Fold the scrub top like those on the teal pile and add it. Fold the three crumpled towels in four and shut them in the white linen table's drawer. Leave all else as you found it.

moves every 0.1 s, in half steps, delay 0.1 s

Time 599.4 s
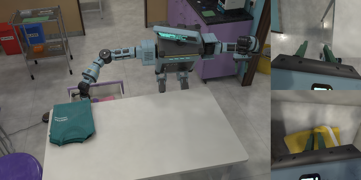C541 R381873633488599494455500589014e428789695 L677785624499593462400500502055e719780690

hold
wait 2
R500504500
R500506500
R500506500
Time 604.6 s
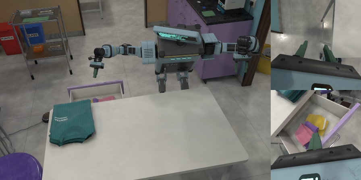C541 R403828676480570432410514542000e467817761 L676785624499593462400500502055e719780690

R502518520485486509500
R504522522481480513500
R506524527481478513500
R506524527481478513500
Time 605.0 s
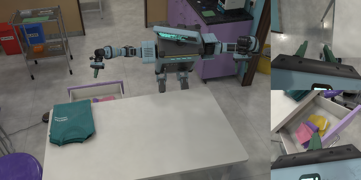C541 R403831680483562423406512531000e473824761 L676785624499593462400500502055e719780690

R506524527479478512500
R506524527479478514500
R506524529481478514500
R506526527481480513500
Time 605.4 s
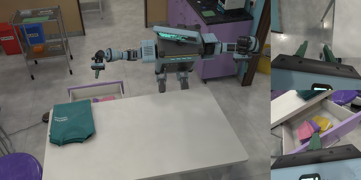C541 R404836686491548413401507514000e478833758 L676785624499593462400500502055e719780690

R505536516485484509500
R504550504492490505500
R505564492496494504500
R505570486
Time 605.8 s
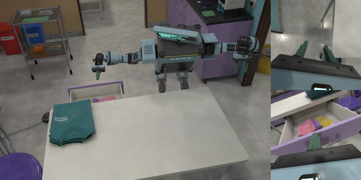C541 R405844689499538407400500501000e480838754 L676785624499593462400500502055e719780690

R503558488
R501542492
R500522496
R500508498
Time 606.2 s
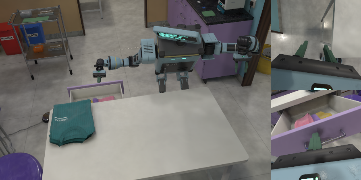C541 R406855687499537407400500500000e482843750 L676785624499593462400500502055e719780690

hold
hold
R500500496
R501500492
R501500486
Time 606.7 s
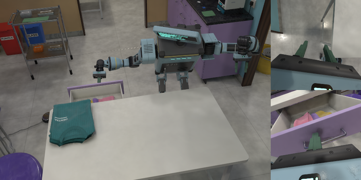C541 R406857687499537407400500501000e482843750 L676785624499593462400500502055e719780690

R503500482
R504500480
R504500478
R504500480
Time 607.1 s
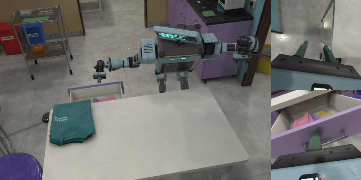C541 R406857684499537407400500501000e482844749 L676785624499593462400500502055e719780690

R503500486
hold
hold
R500500496
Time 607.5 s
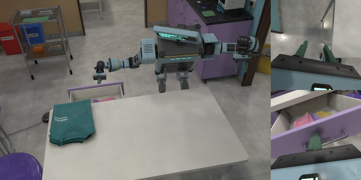C541 R407857681499537407400500501000e482845749 L676785624499593462400500502055e719780690

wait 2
R503500488
R504500476
R507500462
R508500454
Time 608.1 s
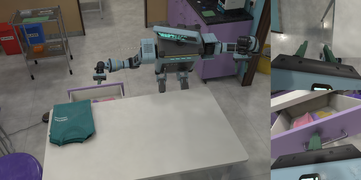C541 R407857678499537407400500501000e482845748 L676785624499593462400500502055e719780690

R508502452
R508502452
R508502450
R508502450
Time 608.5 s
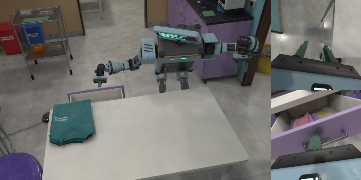C541 R409857670499537407400500501000e481847745 L677785624499593462400500502055e719780690

R508502452
R508502452
R508502452
R508502452
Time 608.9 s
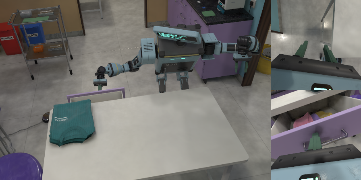C541 R411857659499537407400500501000e480849742 L677785624499593462400500502055e719780690

R508502452
R506502452
R506502452
R506502452
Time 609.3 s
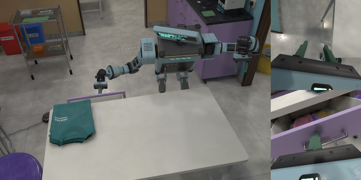C541 R412857649499537407400500501000e479851738 L677785624499593462400500502055e719780690

R508500452
R508500454
R508500452
R508500452
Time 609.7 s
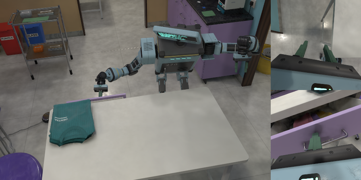C541 R414857640499537407400500501000e477852734 L676785624499593462400500502055e719780690

R508502452
R506502452
R506502454
R506502454502500500500
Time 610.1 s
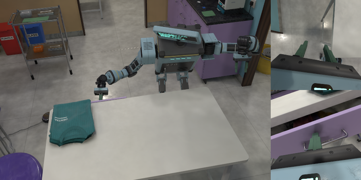C541 R416857629499537407400500501000e474853729 L677785624499593462400500502055e719780690

R508502454
R508502452
R508502452
R506502454
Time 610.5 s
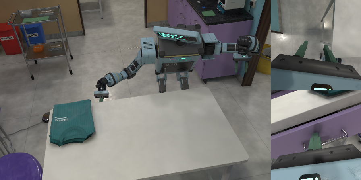C541 R417857621499537407400500501000e472854724 L677785624499593462400500502055e719780690

R505502462
R504500474
R503500486
hold
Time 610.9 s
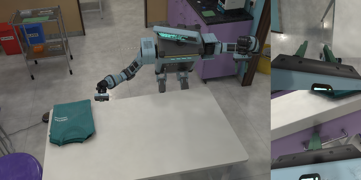C541 R418858613499538407400500501000e470854719 L676785624499593462400500502055e719780690

R500500498
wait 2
R500500494
R501500490
R503500486
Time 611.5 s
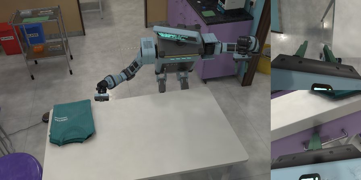C541 R419858612499538407400500501000e470854719 L676785624499593462400500502055e719780690

R503500486
hold
hold
hold
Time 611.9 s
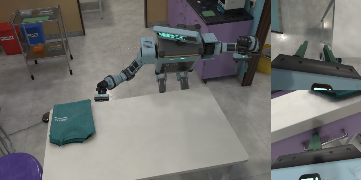C541 R419858611499538407400500501000e469854718 L676785624499593462400500502055e719780690

R501500486
R504500480
hold
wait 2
R500498496
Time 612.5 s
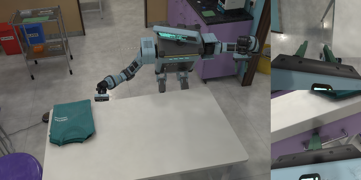C541 R419858611499538407400500501000e469854718 L676785625499593462400500502055e719780690

R499496514
R495492540e514500523
R491490565500500500514
R490486573502502498509
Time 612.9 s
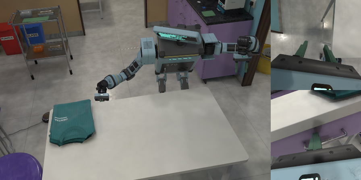C541 R418857614499538407400500501000e470854720 L677785624499593462400500502055e719780690

R492478570508504499526
R495466562516508497500
R495456556521510494536
R498450554523510494500
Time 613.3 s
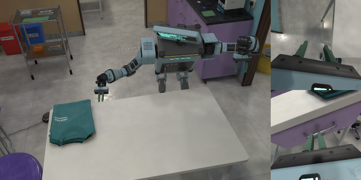C541 R417853628498542409400501503015e471850731 L676785624499593462400500502055e719780690

R498450554525510494523
R496450548527510494500
R497448540527512492510
R498444528527512492500
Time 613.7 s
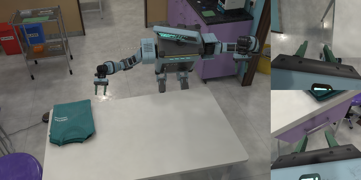C541 R416843640493557418401503511060e464840739 L677785624499593462400500502055e719780690

R497444518527512492510
R497442514529512492500
R497442514529512492509
R497442514529512494500
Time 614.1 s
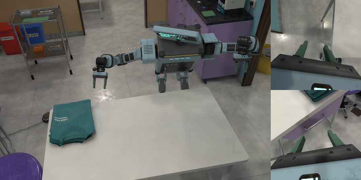C541 R415829646489575435403505522078e453828739 L676785624499593462400500502055e719780690

R497442516529512494509
R497440516529514492500
R499440516529514492509e454418474
R499440516529512492500e459404481
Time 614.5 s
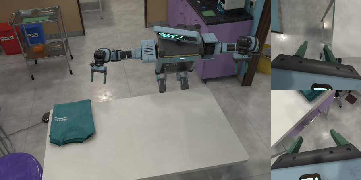C541 R414817649487587453406504533096e442814734 L676785624499593462400500502055e719780690

R499444516529512492505e467408481
R499452512523510494500e477422484
R499466508516506497500e485444485
R500482504510504499500e493472491
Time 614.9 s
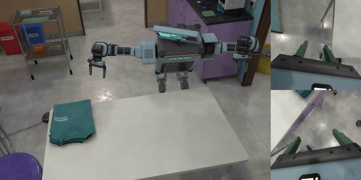C541 R414805652489595472409501541110e435795730 L677785624499593462400500502055e719779691

hold
hold
hold
hold
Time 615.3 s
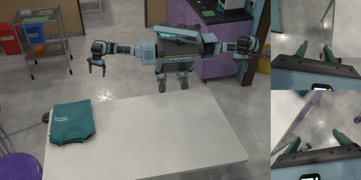C541 R414803653489597477410500543110e434792728 L676785624499593462400500502055e719779690

hold
hold
hold
hold
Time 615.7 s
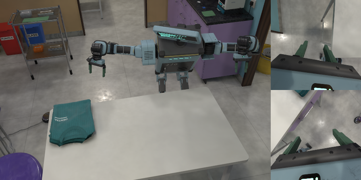C541 R414803653488597477410500543110e434792728 L676785624499593462400500502055e719779691

hold
hold
hold
hold
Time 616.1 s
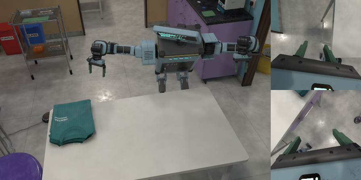C541 R414803653488597477410500543110e434792728 L676785624499593462400500502055e719779691

done
